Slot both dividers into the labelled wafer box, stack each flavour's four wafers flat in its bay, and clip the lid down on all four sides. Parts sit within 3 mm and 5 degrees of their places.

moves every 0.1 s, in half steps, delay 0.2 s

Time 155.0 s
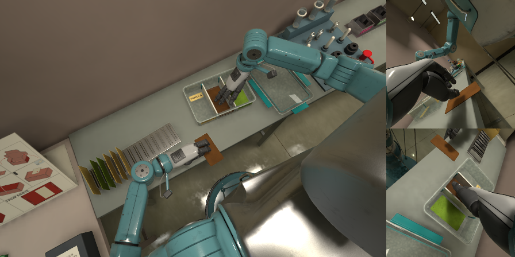C570 R536684354542589517417545467030t556604575i527644597m504654602e602640339 L498685294558576529436564458015t515468625i521438626m504438625e448646205

R501500506
R501500508m501500500
R501500511m501498502
R501500511m500498502
R500502510m499498502
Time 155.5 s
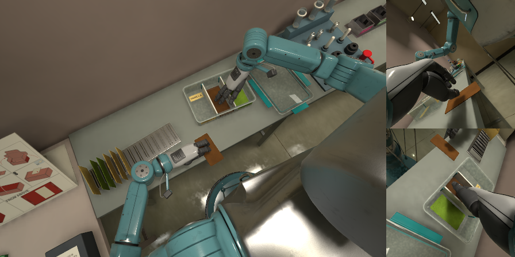C570 R536684355542589517417545466031t556604575i527644597m506655600e602639339 L498685294558576529436564458015t515468625i521438626m504438625e448646205

R499502507m498498502
hold
Rm498498502
hold
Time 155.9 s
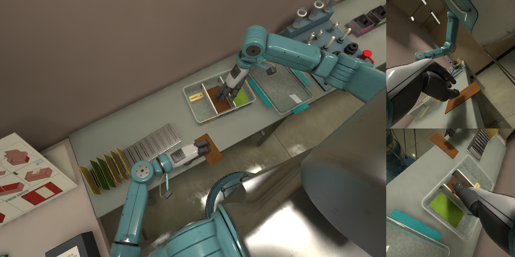C570 R536683357542589517417545466030t556604575i527644597m506653602e601639340 L498685294558576529436564458015t515468625i521438626m504438625e448646205

Rm498499502
R500502503m498498502
R499502504500502497500m498499502
R499502504
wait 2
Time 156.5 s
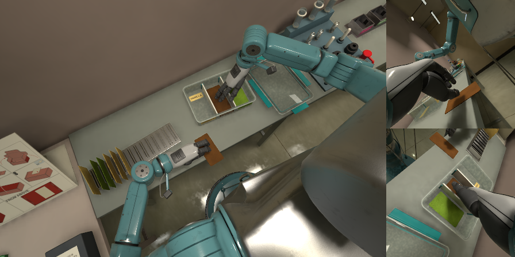C570 R536683357542589517417545466030t556604575i527644597m505653602e601638340 L498685294558576529436564458015t515468625i521438626m504438625e448646205

R499500502m498499501
R499496502
R502488501m498499500
R502478501m499501498
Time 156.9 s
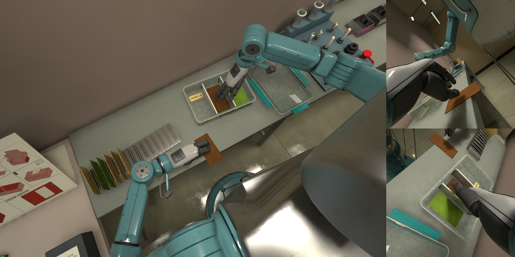C570 R535683358542589517417545466030t556604575i527644597m503653603e601638340 L498685294558576529436564458015t515468625i521438626m504438625e448646205

R500458500m501501499
R497444500m502501499
R498448499
R500462500
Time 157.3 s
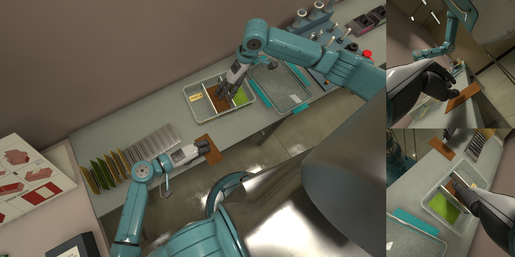C570 R536675358543589517418546467030t556604575i527644597m504654602e600636342 L498685294558576529436564458015t515468625i521438626m504438625e448646205

R500480500
hold
hold
hold
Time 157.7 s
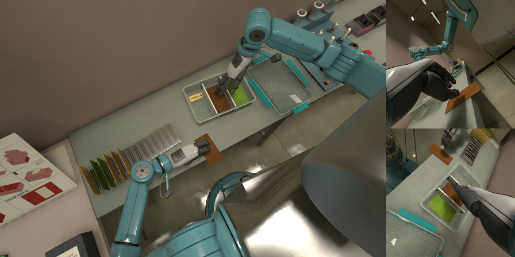C570 R535670358543589517418546467030t556604575i527644597m504653602e599634343 L498685294558576529436564458015t515468625i521438626m504438625e448646205

R494502501500500503500
R487504500499500507500
R474506500498500516500
R464508500497498523500
R454512500498498529500
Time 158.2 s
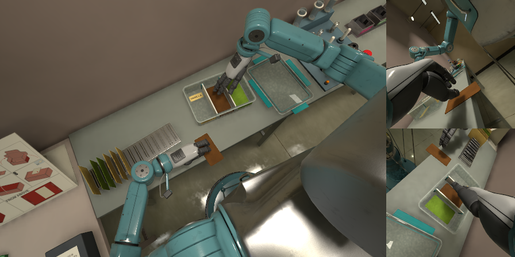C570 R532671358538591516415541467030t556604575i527644597m504653602e599635342 L498685294558576529436564458015t515468625i521438626m504438625e448646205

R447514500498498532500
R443514501497498533500
R444516500497496533500
R452514500498498529500
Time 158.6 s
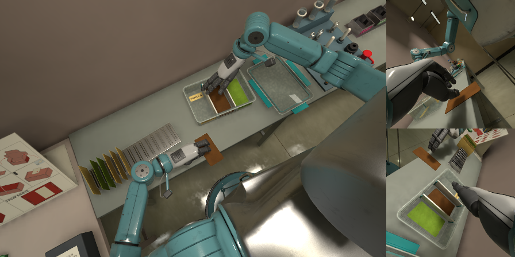C570 R521673358516598515409521465030t556604575i527644597m504653602e598638340 L498685294558576529436564458015t515468625i521438626m504438625e448646205

R457512500499498524500
R469508501498498519500
R482506501500500513500
R493502499501500506500
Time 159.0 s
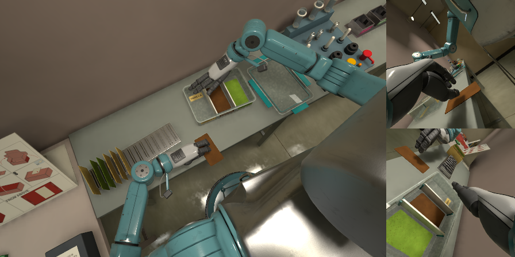C570 R511676358498599513407503463030t556604575i527644597m504653602e597642337 L498685294558576529436564458015t515468625i521438626m504438625e448646205

hold
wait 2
Rt503498501i499498502m500499501
Rt519481511i496490510m499479516
Rt521452530i492480518m499431522
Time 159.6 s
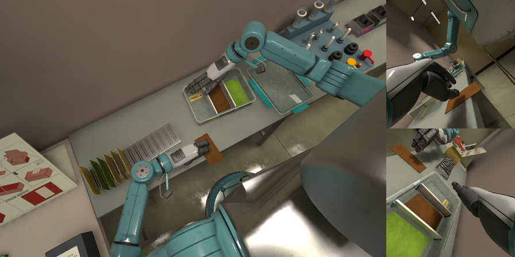C570 R510676358496599513407501463030t556604575i527644597m504653602e597643336 L498685294558576529436564458015t515468625i521438626m504438625e448646205

Rt500424544i490473520m501400491
Rt457409540i492474516m502418460
Rt445428522i496480510m504458451
Rt456461506
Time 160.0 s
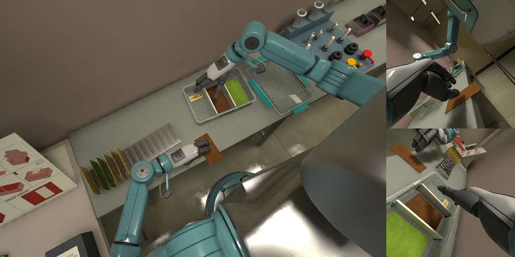C570 R510676358496599513407501463030t572548611i518621617m502565614e597643336 L498685294558576529436564458015t515468625i521438626m504438625e448646205

Rt481479497
Rt492490497
R498496499t494504500i500495502 L497500498
R497484498t495513501i500489502 L491500495
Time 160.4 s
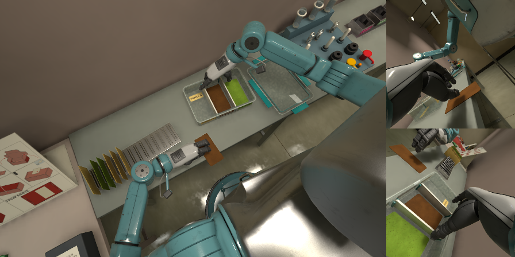C570 R510676358496599513407501463068t521491624i515606624m506543575e597643336 L498685294558576529436564458015t515468625i521438626m504438625e448646205

R493478482497498500500t497515499i500489502 L485496493
R489482456496496499500t499511494i500488497 L482486491
R480494431494494498500t499510488i500490493 L479470488
R475504415494492498500t499504494i500490488 L475454486
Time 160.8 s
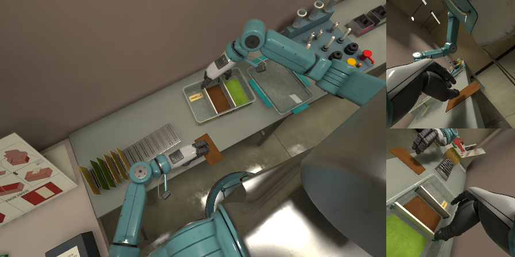C570 R509673355496599512407501462051t516503624i515594626m506543574e596642336 L496684293558576529436564458015t515468625i521438626m504438625e447645204

R474510406492490497500t500503494i500496492 L461448488496500505500
R474510406492490497500t500501498i500499497 L439452488492500514500
R474512406492490497500t500505496i500499502m500500498 L421466491488500521500e448426498
R472512405492490497500t500501497i500499497m500501500 L412484495485500529500
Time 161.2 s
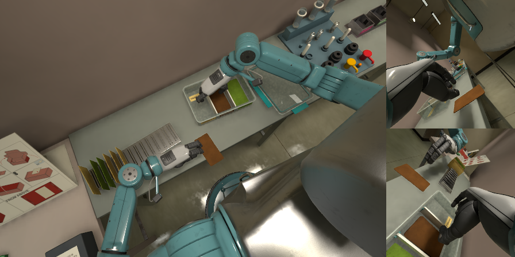C570 R504674336497600507410501456038t515510615i515583615m506543574e591646332 L488675290555579528434562457015t515468625i521438626m504438625e440635201

R474516406492490497500t500502500i500497499m500500499 L409496500483498532500
R475524412494492498500t500502501i500497499m500500497 L407500499483498532500
R480536431494494498500t500499500i500500499m500500501 L407500499483500532500
R488554460497496498500 L407500499483500535500
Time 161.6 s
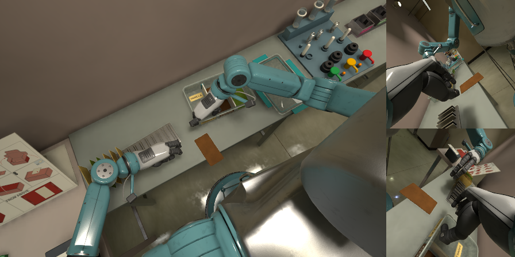C570 R498677316499600502413501450034t516513613i515581614m506543574e585650325 L469672289537591518423541451015t515468625i521438626m504438625e431621203

R495556484m500500502 L409500500483498535500
R501542496 L409500500481498534500
R501524498 L412502500483498532500
L419502500485500529500
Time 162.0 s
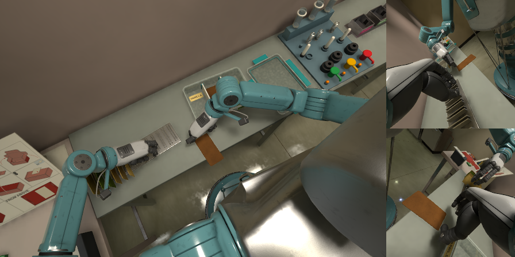C570 R496687308501600500415501448035t516512612i516581613m506543574e584653321 L448672288513599506417515447015t515468625i521438626m504438625e427614207

L437506499487500523500
L464514500493500515500
L486516499497500508500
L496510499
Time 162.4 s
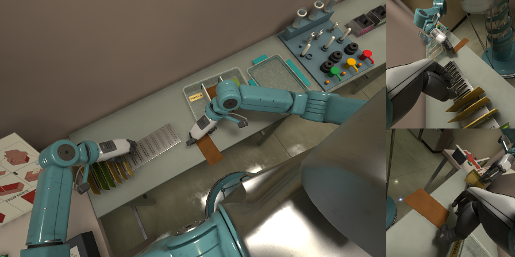C570 R496689308501600500415501448035t515512612i516581613m506543574e585653320 L432673288495600496416493446015t515468625i521438626m504438625e426615211

hold
hold
R499508502 L498500499502500497500
R500516503 L494500498505502494500
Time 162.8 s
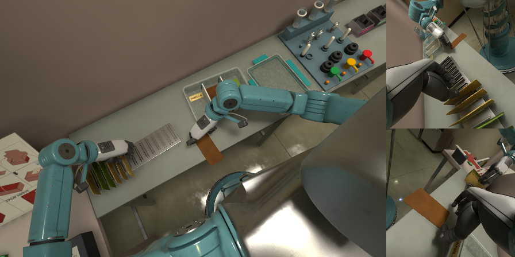C570 R496689308500600500415501448035t515512612i516581613m506543574e585653320 L431675288493600495416491446015t515468625i521438626m504438625e426616212

R500522500 L491508495507502491500
R500526500 L491516495507502488500
R500524500 L495524496
R500518500 L498524499
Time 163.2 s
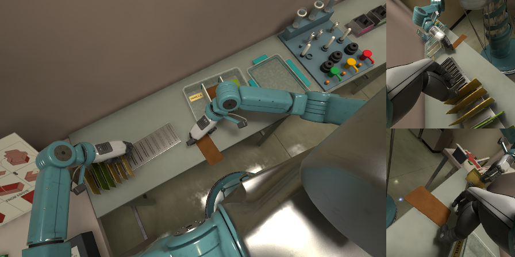C570 R496693309501600500415501448035t515512612i516581613m506543574e585654319 L430676287498600499416498446015t515468625i521438626m504438625e427617211

L498518499
R502506501 L496508499
Ri499501500 L496504499
hold
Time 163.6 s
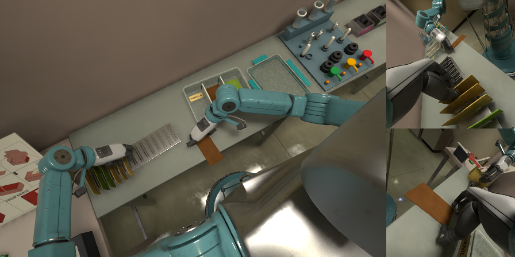C570 R496695309500600500415500448036t515512612i516581613m506543574e585654319 L429680287500600500415500447015t515468625i521438626m504438625e428619211

R502506501500500500500t499500500
hold
Ri500501501
Rt501504495i501497495 Lt500495500i500506500m500504500
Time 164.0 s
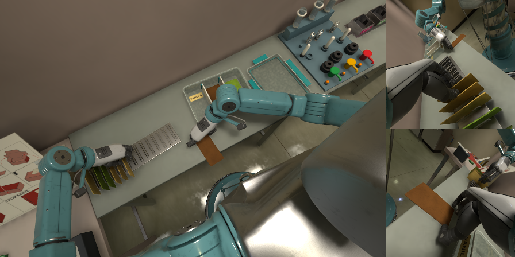C570 R496695309500600500415500448036t515512612i515581612m506543574e585654319 L429681287500600500415500447015t515468625i521438626m504438625e428619211

R503506500t501505495i501495495 Lt500494500i500507500m500505500
Lt500494500i500507500m500505500
Rt499500501i500498500 Lt500494500i500507499m500506500
Rt499502501i501495500m500500498 Lt500494500m500506500
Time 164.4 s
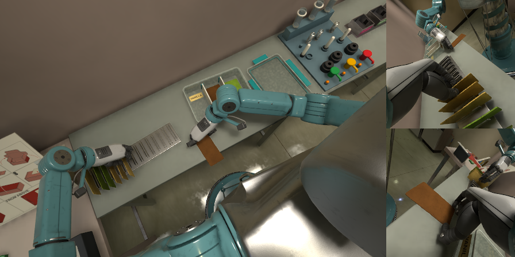C570 R496696309500600500415500448032t516515608i515581609m506543574e586655319 L429681287500600500415500447006t515464625i521443626m504442626e428619211

Rm500500497 Lt500496500m500505500
R500496500t500504500i501495499m500500497 L500496500t500494498i499504499m501500499
R502486504m500500497 L500486500
R504470511t500504499m500500497 L504474501501500498500
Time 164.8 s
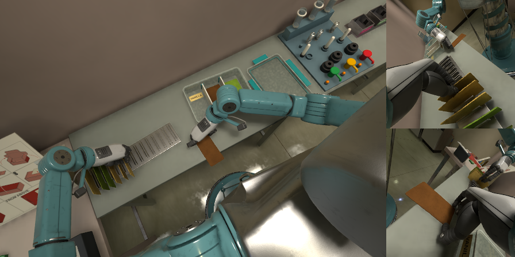C570 R496696308500600500415500448033t515514609i516580609m506543572e586655319 L429680287500600500415500447000t515461626i522447626m504447626e428619211

R507444518m500500497 L523466503504502495500i500504498m500501499
R509424525 L546468506507502488500t501496498
R511412529m500500497 L572484508510502480500e501490486
R512408530 L593498511514502475500
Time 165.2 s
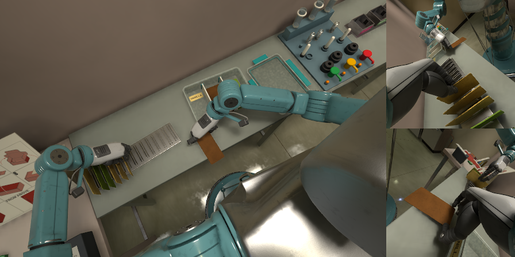C570 R497687311500600500415500448033t515514609i516579609m506544568e586652323 L432675287503600502415503448000t515461625i521447626m504445625e427616209

R513408533 L601504513516504472500
R515412539 L601504513516504472500
R520426556498504499500 L601506513516502472500
R526444574500510497500 L603506511515502471500
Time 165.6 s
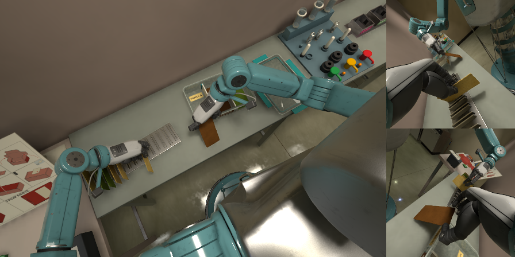C570 R500668318500600500415500448033t515514609i516579609m506544566e585645331 L452674290521597512416524451000t515461624i521448625m504445625e429620207

R534470587501514496500 L603504511515504471500
R538490595501514496500 L600506512515504474500e533556500
R536500594501514498500 L599506513515502474500e537558501
R530502582501514498500 L596510514515502474500e543562503
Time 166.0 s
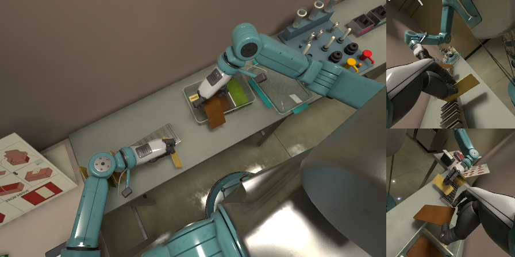C570 R506658334502600500411502454033t515514609i516579609m506544566e589639337 L475675293540589522422545456000t515461624i521448625m504445625e436632206

R521502557502510497500 L583520511513502477500
R513502533 L561528507509502485500
R505502514500502500500 L532532502506502492500
L510528500
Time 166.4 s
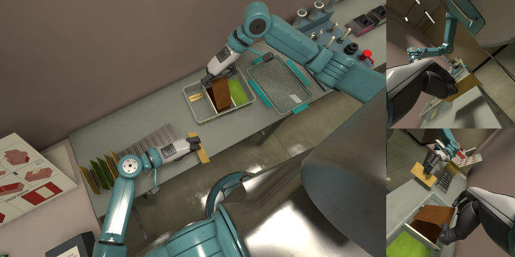C570 R512658349503600501408504462033t515514609i516579609m506544566e593636340 L494677296555578529431562463000t515461624i521448625m504445625e445644207

L500516500
hold
hold
hold
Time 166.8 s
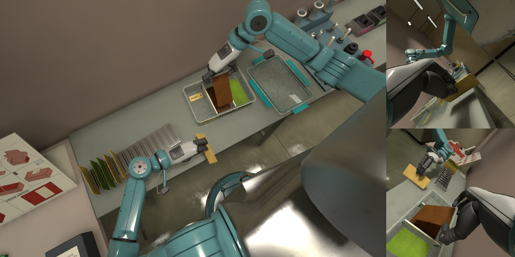C570 R512658351503600501407503462033t515514609i516579609m506544566e594636340 L497682296557576530432564464000t515461624i521448625m504445625e447646207

R499530502501502498500 L500502500498498499500
R499558502503504500500 L502504501497496498500
R502562497 L502508501494494498500
R503550492 L502510501492492497500
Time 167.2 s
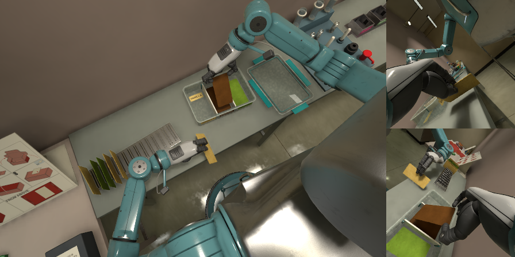C570 R512662351504600501407504463033t515514609i516579609m506544566e594639339 L497682296557576530433565463000t515461624i521448625m504445625e447646207

R495536509 L502510501492492497500
R488524529 L500506500496494499500
R483520542 L499502502498496499500t502495499
R484524543
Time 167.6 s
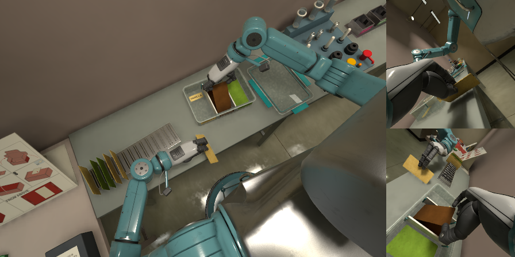C570 R512672352504600502407504464033t515514609i516579609m506544566e594641337 L497684296557577530436564457000t515461624i521448625m504445625e448647206

R486532535
R490536523
R495538509
R500534500
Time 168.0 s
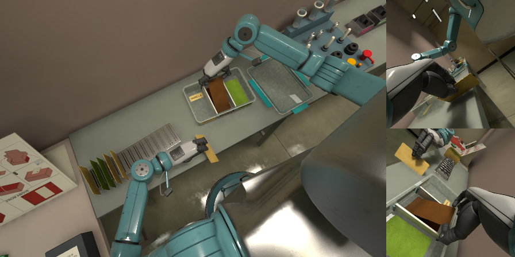C570 R509678360504600501407504464033t515514609i516579609m506544566e589639337 L497684297557577530437564456000t516461625i522447625m504445625e448647206

R502524497
R502514497
hold
hold
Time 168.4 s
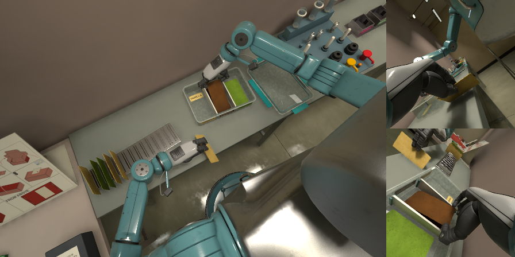C570 R509684360503600502407504464033t515514609i516579609m506544566e589641336 L497684297557577530437564456000t516461625i522447625m504445625e448647206

hold
R501500498t501504499i500496499m500501500
hold
R501500498
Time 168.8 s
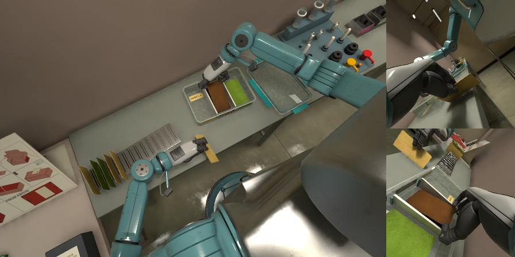C570 R509685360503600502407504464033t515514609i516579609m506544566e590641336 L497684297557577530437564456000t516461625i522447625m504445625e448647206

hold
hold
hold
hold
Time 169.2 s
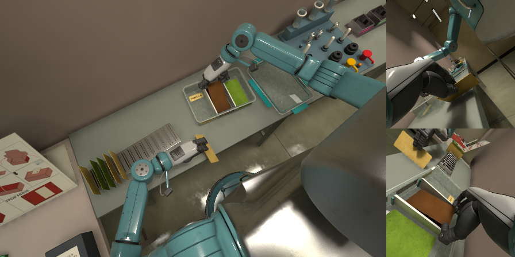C570 R509685360503600502407504464033t516514609i516579609m506544566e590641336 L497684297557577530437564456000t516461625i522447625m504445625e448647206

hold
Rt500503499i500497499 L498502499t501496499i500502500
R500498500t500501500i500499500 Lt500498500i500501500m500501500
Rt500499501i500500501 Lt500501500i500500499m500499500
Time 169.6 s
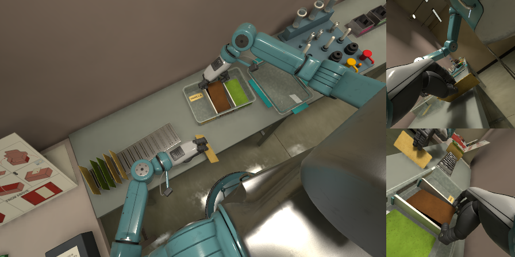C570 R509685360503600502407504464033t516514609i516579609m506544566e590641336 L497684297557577530437564456000t516461625i522447625m504445625e448647206

Rt500498502i500501502 Lt500501500i500499499
Rt500498503i500502503 Lt500502500i500498500m500497500
Ri500502503m500499503 Lt500503500i500497500m500497500
Rt499500501m500499505 Lt500505500i500494500m500495500
